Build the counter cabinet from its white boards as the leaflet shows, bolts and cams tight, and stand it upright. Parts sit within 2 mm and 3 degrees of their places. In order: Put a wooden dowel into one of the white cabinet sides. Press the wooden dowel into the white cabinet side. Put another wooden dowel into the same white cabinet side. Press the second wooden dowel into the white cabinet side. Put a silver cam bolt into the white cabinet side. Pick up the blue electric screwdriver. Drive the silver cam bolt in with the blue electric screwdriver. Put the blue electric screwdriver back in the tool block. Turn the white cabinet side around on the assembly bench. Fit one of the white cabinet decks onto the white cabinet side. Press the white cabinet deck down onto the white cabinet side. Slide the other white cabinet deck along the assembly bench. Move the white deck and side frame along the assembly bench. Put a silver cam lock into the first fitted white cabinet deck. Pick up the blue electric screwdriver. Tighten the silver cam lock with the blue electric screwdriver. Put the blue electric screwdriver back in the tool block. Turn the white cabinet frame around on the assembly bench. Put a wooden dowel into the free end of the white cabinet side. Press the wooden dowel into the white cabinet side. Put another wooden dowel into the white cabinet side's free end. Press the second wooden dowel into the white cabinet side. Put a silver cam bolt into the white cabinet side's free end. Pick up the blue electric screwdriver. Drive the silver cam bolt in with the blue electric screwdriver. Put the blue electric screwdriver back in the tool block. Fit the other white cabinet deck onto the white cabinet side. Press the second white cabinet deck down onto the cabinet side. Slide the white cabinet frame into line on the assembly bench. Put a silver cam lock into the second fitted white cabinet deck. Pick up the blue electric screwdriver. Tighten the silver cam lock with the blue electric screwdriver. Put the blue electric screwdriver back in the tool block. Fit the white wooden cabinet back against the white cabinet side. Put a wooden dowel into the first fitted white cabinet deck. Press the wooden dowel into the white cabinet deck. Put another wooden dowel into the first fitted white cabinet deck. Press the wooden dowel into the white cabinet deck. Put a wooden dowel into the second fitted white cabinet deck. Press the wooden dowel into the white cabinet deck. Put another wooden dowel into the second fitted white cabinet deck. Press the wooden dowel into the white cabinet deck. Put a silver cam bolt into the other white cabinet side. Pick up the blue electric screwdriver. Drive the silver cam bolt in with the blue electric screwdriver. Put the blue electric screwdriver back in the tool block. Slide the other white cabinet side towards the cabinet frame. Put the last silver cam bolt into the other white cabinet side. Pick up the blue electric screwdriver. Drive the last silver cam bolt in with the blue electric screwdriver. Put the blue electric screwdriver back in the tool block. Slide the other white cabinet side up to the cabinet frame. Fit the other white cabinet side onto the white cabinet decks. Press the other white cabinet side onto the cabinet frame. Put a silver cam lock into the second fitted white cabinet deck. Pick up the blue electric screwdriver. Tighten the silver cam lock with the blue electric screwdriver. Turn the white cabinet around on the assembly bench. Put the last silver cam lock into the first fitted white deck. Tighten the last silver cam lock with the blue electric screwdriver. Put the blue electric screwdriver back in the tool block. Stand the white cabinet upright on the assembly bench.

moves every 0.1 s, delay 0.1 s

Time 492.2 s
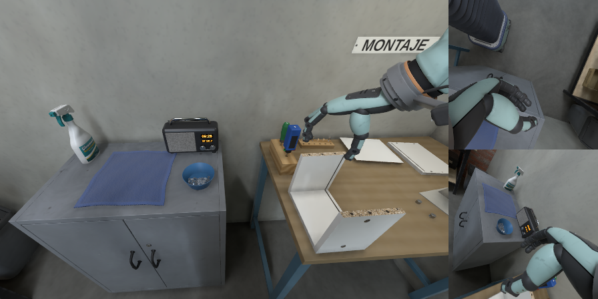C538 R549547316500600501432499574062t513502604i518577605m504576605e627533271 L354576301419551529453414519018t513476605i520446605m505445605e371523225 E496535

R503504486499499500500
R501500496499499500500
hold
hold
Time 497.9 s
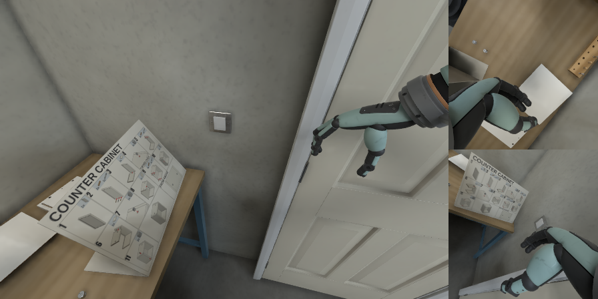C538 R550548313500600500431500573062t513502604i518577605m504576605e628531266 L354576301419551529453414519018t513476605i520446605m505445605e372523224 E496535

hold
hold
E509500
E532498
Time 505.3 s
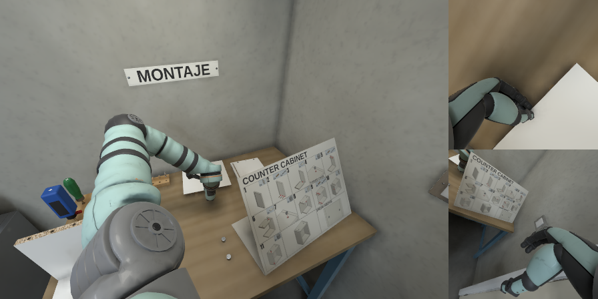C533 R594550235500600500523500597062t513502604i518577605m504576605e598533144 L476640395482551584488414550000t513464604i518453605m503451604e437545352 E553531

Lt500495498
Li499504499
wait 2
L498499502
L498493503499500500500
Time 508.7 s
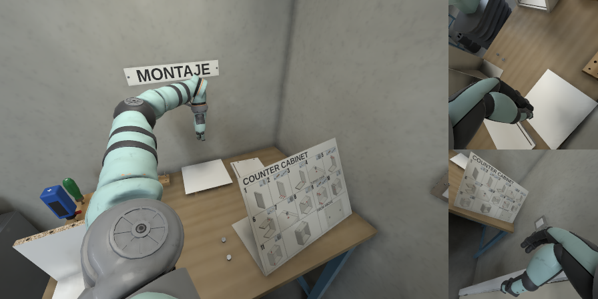C533 R594549234500600500523500597062t513502604i518577605m504576605e598533143 L471586418490588546481453586000t512463605i518456606m503456605e445536353 E553531

hold
hold
L501502493502499500500
L503508487503499501500t501498499i499502499m500499500
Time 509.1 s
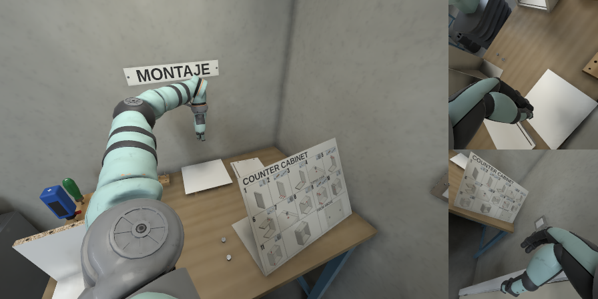C533 R594549234500600500523500597062t513502604i518577605m504576605e598533143 L472587417490588547480452586000t512463605i518456606m503456605e444536352 E553531

L504520481504498501500t501505500i500497500m500495501
L506533477505498501500t501511500i500492500m500492501
L508542475505498501500t501511500i500491500m500492500
L509545474505498501500
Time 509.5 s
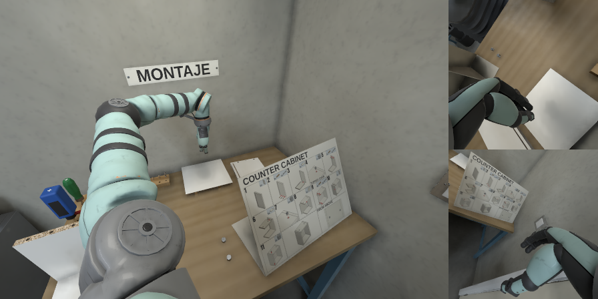C533 R594549234500600500523500597062t513502604i518577605m504576605e598533144 L474601409486584553479445581008t513471605i518450606m503449606e436535349 E553531

L509547475505498501500
L507548476504498501500
L507549477504498500500
L506547480504498500500
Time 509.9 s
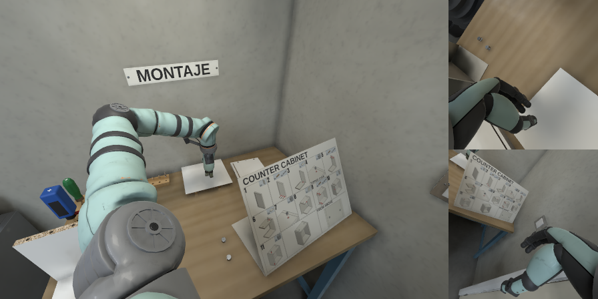C533 R594549234500600500523500597062t513502604i518577605m504576605e598533144 L478623399483579558478439576015t513474604i518447606m503447605e436539350 E553531

L503540487504499501500
L502530493503499501500
L501515497
L500503499
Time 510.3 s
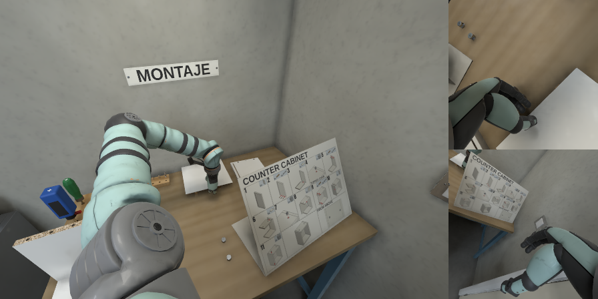C533 R594549234500600500523500597062t513502604i518577605m504576605e598533143 L479636395481577561477436573015t513475604i518447606m503447605e438545352 E553531

hold
L499498499
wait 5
L499500500
L499503500e503499501
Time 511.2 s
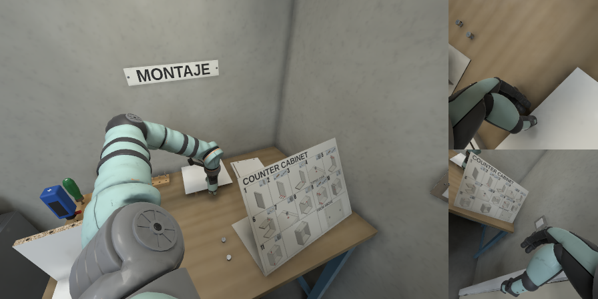C533 R594549234500600500523500597062t513502604i518577605m504576605e598533144 L479637395481577561477436573015t513475604i518447606m503447605e438545352 E553531

L499506499
L500507500
L499506503
L498502505
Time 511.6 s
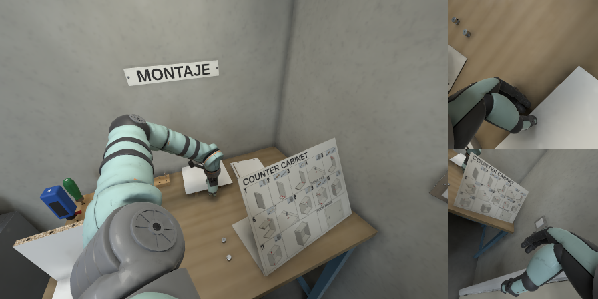C533 R594550234500600500523500597062t513502604i518577605m504576605e598533144 L479640396481577561477436574015t513475604i518447606m503447605e440547353 E553531

L497500506
L496499507501500500500
L497499507
L498499506m500499501
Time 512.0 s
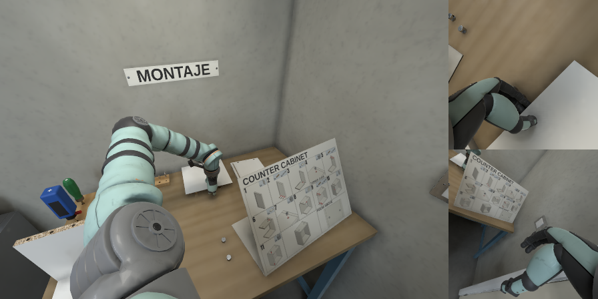C533 R594550235500600500523500597062t513502604i518577605m504576605e598533144 L478641399481577561477436573015t513475604i518447606m503447605e440547353 E553531

hold
L499499500m500498501
hold
Li500500499
Lt500497500i500504499m500502500
Lt500495500i500506500m500505500
Li500504500
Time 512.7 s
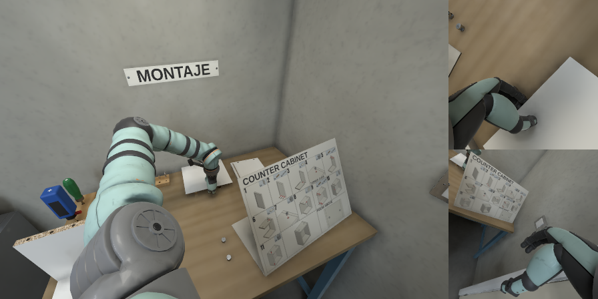C533 R594550235500600500523500597062t513502604i518577605m504576605e598533144 L477641400481577561477436573014t513474604i518448605m503448605e441548353 E553531

Lt500495500i500501500m500505500
Lt500501500i500499500m500505500
Lt500499500i500501500m500502500
Lt500493497i499507498m500502498
Lt501485495i499511496m500503497
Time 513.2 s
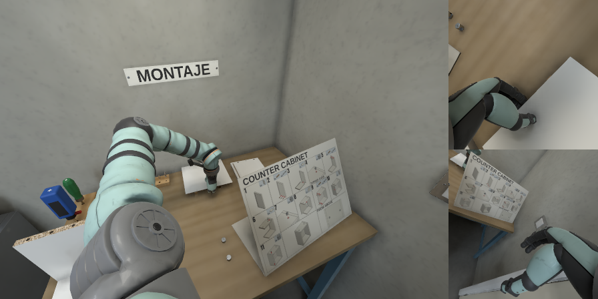C533 R594550234500600500523500597062t513502604i518577605m504576605e598533144 L477641400481576562477435573007t513471604i518450605m503453605e441548353 E553531

Lt502481493i499513495m501505497
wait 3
Li499510496
hold
L499498499
L499491500
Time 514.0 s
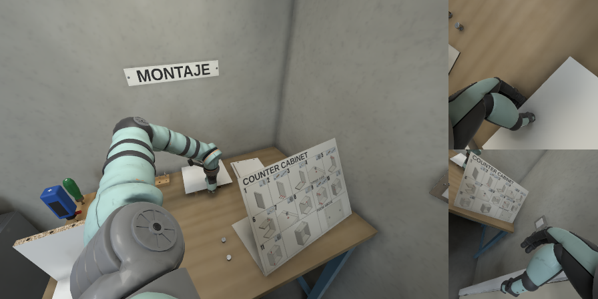C533 R594550234500600500523500597062t513502604i518577605m504576605e598533144 L477641401481576562477435573004t513469604i517451605m504453605e441547353 E553531

L499483500
L499474501
L499468504t502486494i500509497m500506497
L498466506
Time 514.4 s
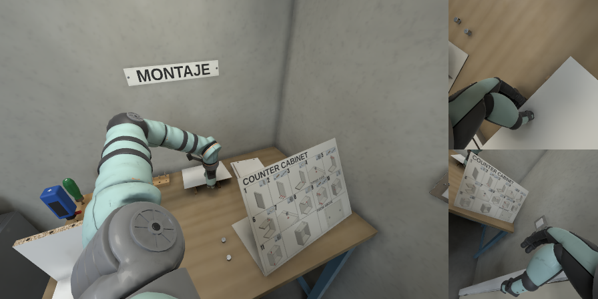C533 R594550234500600500523500597062t513502604i518577605m504576605e598533143 L477631402481576562477435573000t513465603i517454604m504453605e438543351 E553531

L497466508
L496467510500500500500
L496467512
L495468514
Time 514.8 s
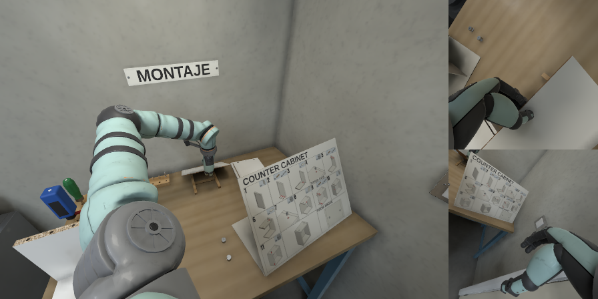C533 R594550234500600500523500597062t513502604i518577605m504576605e598533143 L476617406481576562477436573000t513465603i517454604m504454605e436538350 E553531

L494469515
L494470516500500500500
L494470517499500500500
L494469517496500499500
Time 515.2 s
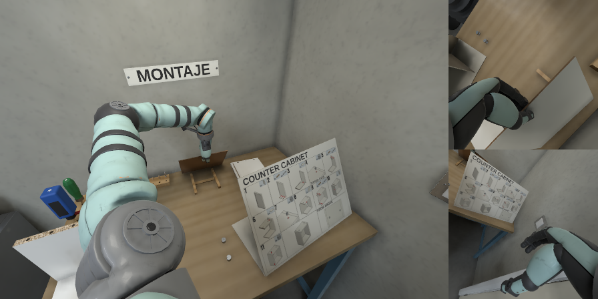C533 R594550234500600500523500597062t513502604i518577605m504576605e598533143 L473604414481577561477437574000t513466603i517455604m504455604e437537350 E553531

L495469516493500498500
L495469515492500497500
L494469515491500497500
L495473512492500498500
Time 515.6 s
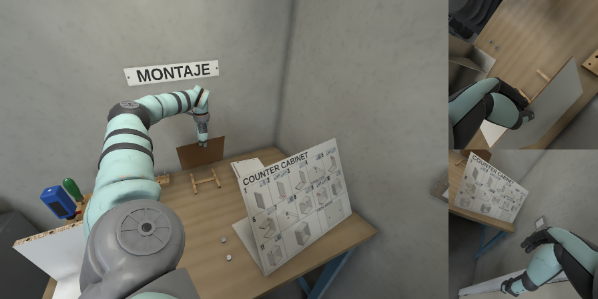C533 R594550234500600500523500597062t513502604i518577605m504576605e598533143 L471591421485585550475448582000t514466603i517455604m504455604e445538353 E553531

L497480508494500499500
L499488503497500499500
hold
hold
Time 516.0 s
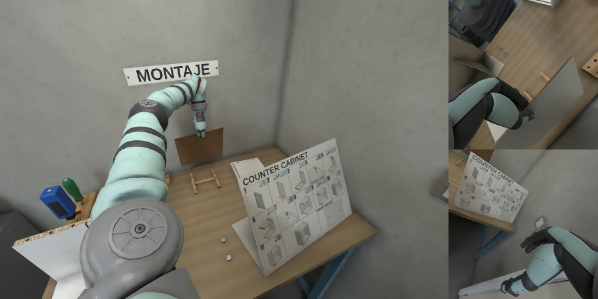C533 R594550234500600500523500597062t513502604i518577605m504576605e598533143 L470586423487589545474454585000t514466603i517455604m504455604e452538355 E553531

hold
L499498499t500487495i500506498
hold
L502491497
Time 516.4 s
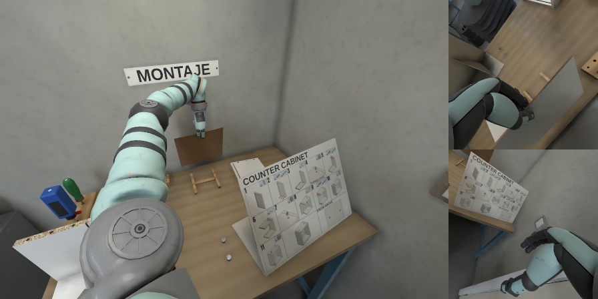C533 R594550234500600500523500597062t513502604i518577605m504576605e598533143 L470586423487588545474453584000t514466603i518455604m504455604e452538356 E553531

L505478494501500498500
L510466488502501493500
L519458479504502488500
L526455473504503484500
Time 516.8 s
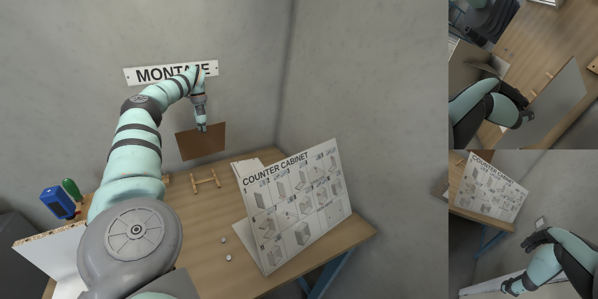C533 R594550234500600500523500597062t513502604i518577605m504576605e598533143 L475574419496588548471453583000t513466604i518455604m504455604e446533352 E553531

L530457469504504481500
L532461468504504480500
L534463468503504480500
L535465467502504481500
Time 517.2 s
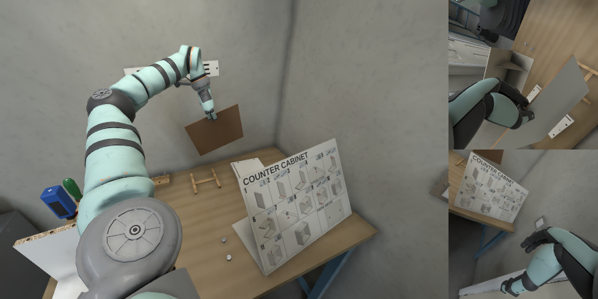C533 R594550234500600500523500597062t513502604i518577605m504576605e598533144 L490557406523582552463458583000t513466604i518455604m504455604e435528346 E553531

L536466466501504481500
L536467466500505482500
L536468465500505483500
L537469465499504484500
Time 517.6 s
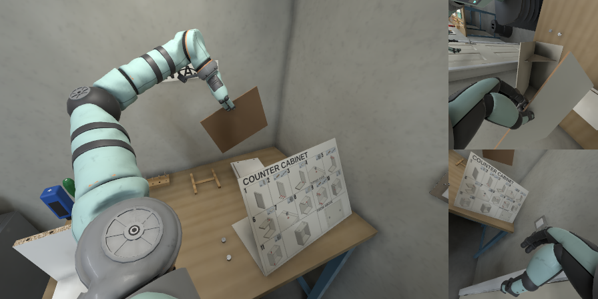C533 R594550234500600500523500597062t513502604i518577605m504576605e598533144 L507543392546573551458467584000t513466604i518455604m504455604e431526343 E553531

L538469465497504485500
L539470465496504487500
L539471464495503488500
L539471464494502490500
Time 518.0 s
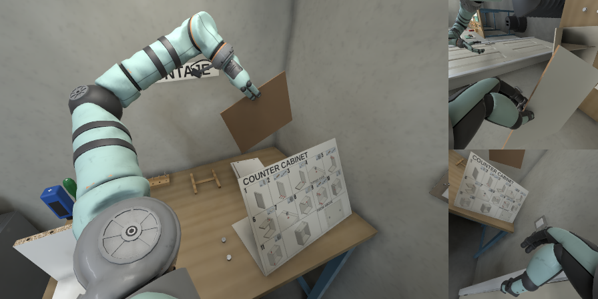C533 R594550235500600500523500597062t513502604i518577605m504576605e598533144 L524531377561565545457479588000t513466603i518455604m504455604e434526345 E553531

L540471463493502493500e522495510
L540472463491501496500
L540473463488499500500
L541474463485496504500
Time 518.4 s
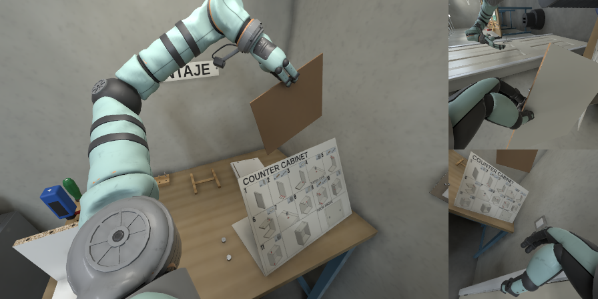C533 R594549234500600500523500597062t513502604i518577605m504576605e598533144 L542519361564568536456494590000t513466603i518455604m504455604e446523350 E553531

L541475463483494508500
L537480467482492512500
L532485472481490514500
L525489478481489516500
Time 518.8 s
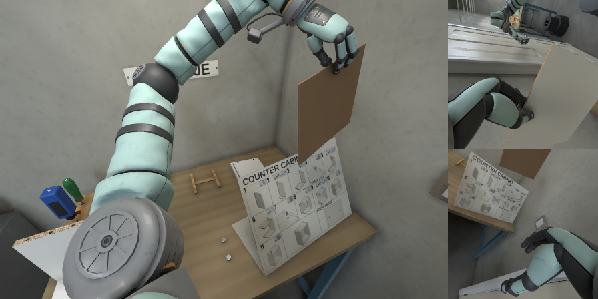C533 R594550234500600500523500597062t513502604i518577605m504576605e597533144 L557512347546586521445509583000t513466603i518455604m504455604e468516351 E553531

L519494484482488518500
L514499489483487518500
L510502492484487518500
L506504496486488517500
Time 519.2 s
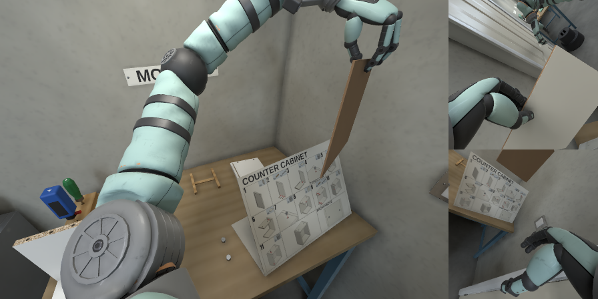C533 R594550234500600500523500597062t513502604i518577605m504576605e597533144 L564512341517598502428511568000t513466603i518454604m504455604e482511347 E553531

L503505498489490514500
L501504499493493509500
hold
hold
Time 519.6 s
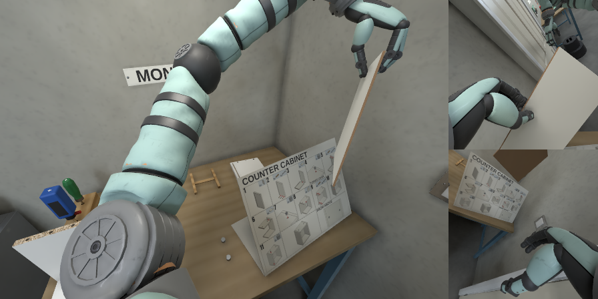C533 R594550234500600500523500597062t513502604i518577605m504576605e597532143 L565514340503600492420507559000t513466603i518454604m504455604e486511346 E553531

hold
hold
hold
L498499499
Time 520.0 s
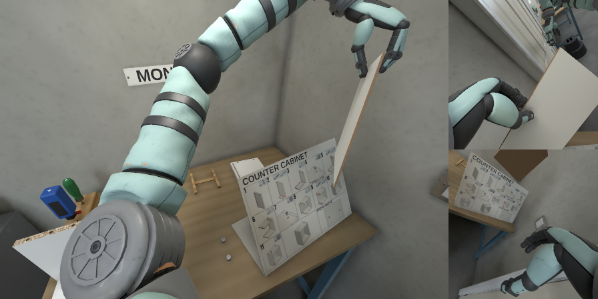C533 R594549234500600500523500597062t513502604i518577605m504576605e597533143 L565514340503600492420507559000t513466603i518454604m504455604e487511346 E553531

hold
hold
hold
B499500502
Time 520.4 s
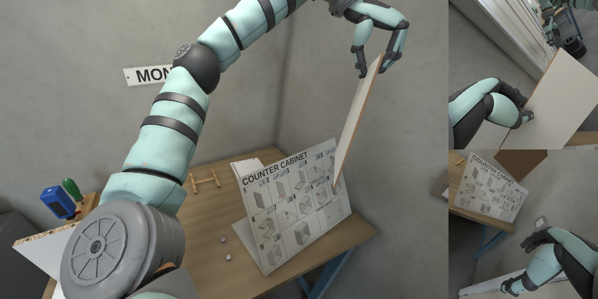C533 R594549234500600500523500597062t513502604i518577605m504576605e597533143 L564514340503600492420507559000t513466603i518454604m504455604e486511346 E553531

B496500509
B492501519
L497498499 B487502529
B483502539
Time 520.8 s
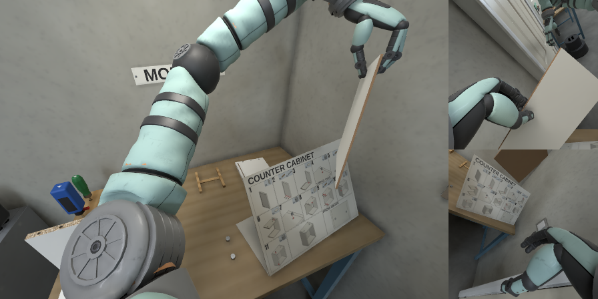C533 R593550234500600500523500597062t513502604i518577605m504576605e596532143 L564514340503600492420507559000t513466603i518454604m504455604e484511346 E553531

B479502548
B475502555
B472502562
B470502568
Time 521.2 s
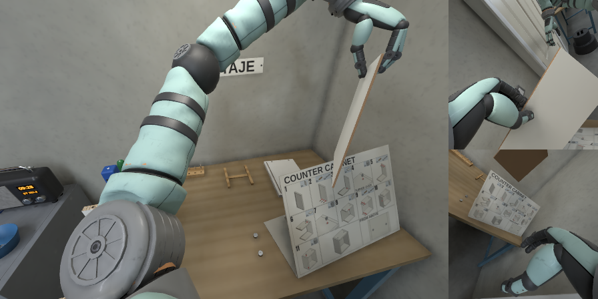C533 R594549234500600500523500597062t513502604i518577605m504576605e597532143 L564514340503600492420507559000t513466603i518454604m504455604e486511346 E553531

B468502573
B466502576
B465502579
B465502580
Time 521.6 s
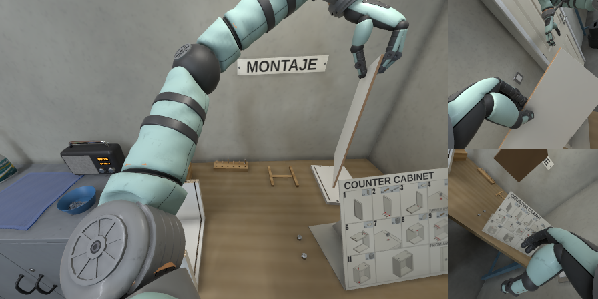C533 R594549234500600500523500597062t513502604i518577605m504576605e597532143 L564514340503600492420507559000t513466603i518454604m504455604e486511346 E553531

B465502579
B466502577
B467502575
B469502571
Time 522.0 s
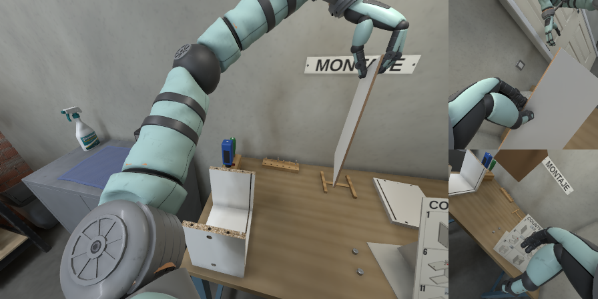C533 R594549234500600500523500597062t513502604i518577605m504576605e598533143 L565514340503600492420507559000t513466603i518454604m504455604e487511346 E553531

B471502565
B474502559
B477502552
B481502543
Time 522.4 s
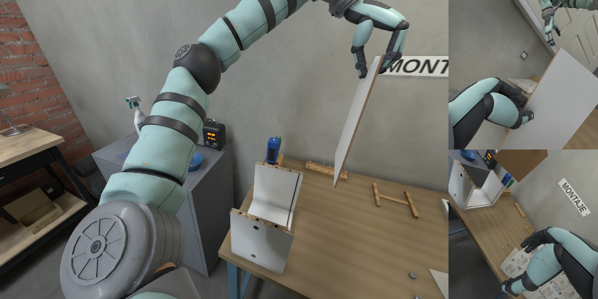C533 R594549234500600500523500597062t513502604i518577605m504576605e598533144 L565514340503600492420507559000t513466603i518454604m504455604e487511346 E553531

B485501533
B489501524
B494501514
hold
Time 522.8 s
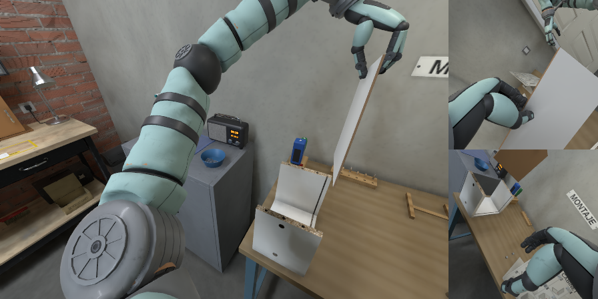C533 R594549235500600500523500597062t513502604i518577605m504576605e598533144 L565514340503600492420507559000t513466603i518454604m504455604e487511346 E553531

hold
hold
hold
hold
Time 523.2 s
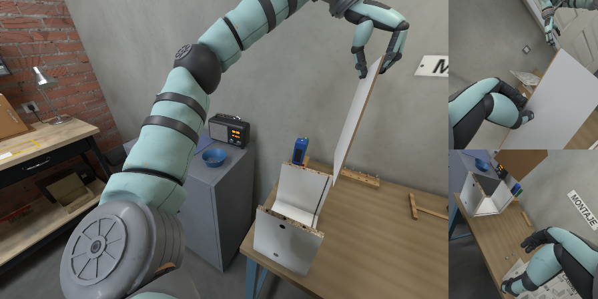C533 R594550234500600500523500597062t513502604i518577605m504576605e597533143 L565514340503600492420507559000t513466603i518454604m504455604e486511346 E553531

R493490503502495496500t500502500i500498500m500499500 L496498498
R489482510503490492500t500507500i500492500m500493500 L497500499
R482477521505486488500t500512500i500487500m500488500 L498506501
R474475532506483485500t500504500i500496500m500495500 L498511502
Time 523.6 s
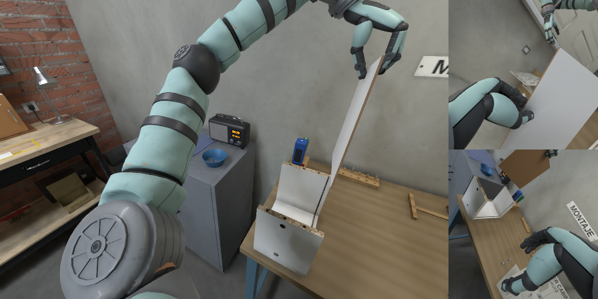C533 R590543240511599505509494599051t513507604i518570605m504571606e603533151 L564515340503600493420507559000t513466603i518454604m504455604e486512347 E553531

R468479539506481484500t500507500i500496500 L497513502
R465486542507481485500t500501500i500498500m500498500 L496513501
R465494542507481485500t500504500i500495500m500495500 L496514500
R465500541507482485500t500501500i500499500m500499500e512503561 L496513499
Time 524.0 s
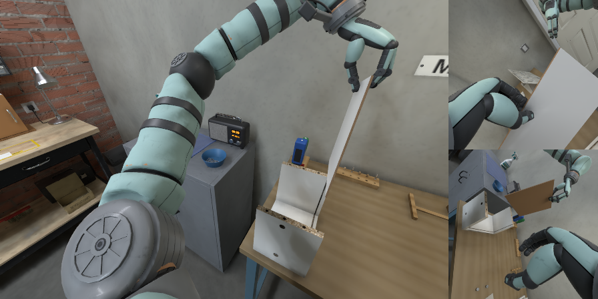C533 R577537258530593520479486597042t513512605i518566605m504567606e612530175 L564522340503600492420507559000t513466603i518454604m504455604e482515349 E553531

R466507540507483486500t501509499i500494499m500497499e508509561 L497512498
R468514540507483487500t500501500i500499500m500498500e503515559 L498513498
R470520539506483487500t500504500i500497500e500523556 L499513499e499505503
R471525538506483487500t500498500i500501500m500499500 L499513499e497509504
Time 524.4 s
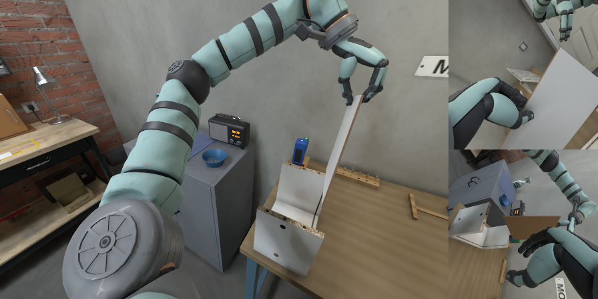C533 R564542276542583537452486587035t513516604i518563605m504564605e613535202 L563528340503600492420507559000t513466603i518454604m504455604e480518351 E553531

R473528536506484488500t500499500i500501500 L498513498e495508504
R475531534506485488500 L498513498500501499500
R477536532506485488500 L498513497
R480538531506485489500 L499512496
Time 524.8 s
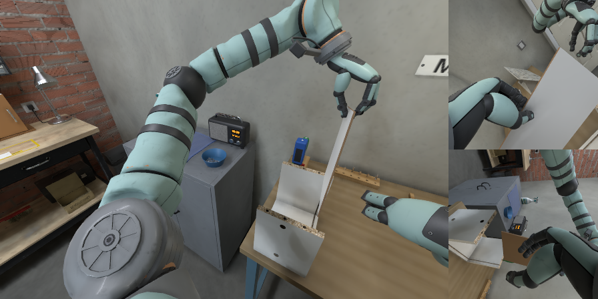C533 R553556293546571553431491572036t513515604i518563605m504564605e609550220 L563535340504600492420508560000t513466603i518454604m504455604e477521352 E553531

R484539529505486489500 L500513496
R488538527505487489500 L501512496
R493530520504489491500 L501509496
R498520512503491494500 L501506495
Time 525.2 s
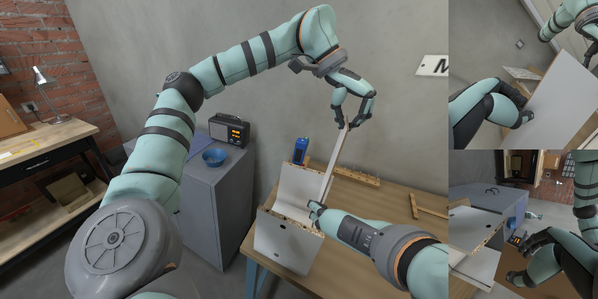C533 R547571305545560567418499557036t513515604i518564605m504564605e604567226 L563541339504600492420508560000t513466603i518454604m504455604e476524353 E553531

R500510504502495497500 L500503496
hold
R501499498
hold
